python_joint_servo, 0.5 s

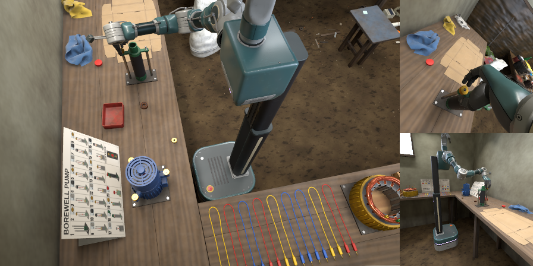R joints 17 47 -13 98 12 -110 96, 469 -452 1035, 0 0 -100, -4 -100 0, 32, tips 15 23 124, 24 70 125, 7 70 125, -10 40 66, -21 39 60. Torso joints 895. Base. Camera 344 518 2036, -13 -41 -90, -97 23 3
arm.servo_j([0.302, 0.820, -0.233, 1.705, 0.214, -1.928, 1.684])
arm.gripper.move(0.032)
arm.move_thumb(0.015, 0.023, 0.124)
arm.move_index(0.024, 0.070, 0.125)
arm.move_middle(0.007, 0.070, 0.125)
arm.move_ring(-0.010, 0.040, 0.066)
arm.move_little(-0.021, 0.039, 0.060)
torso.move(0.895)
base.move(0.000, 0.000, 0.000)

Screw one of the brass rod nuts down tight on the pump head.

arm.servo_j([0.316, 0.828, -0.224, 1.725, 0.223, -1.958, 1.672])
arm.move_little(-0.021, 0.039, 0.059)
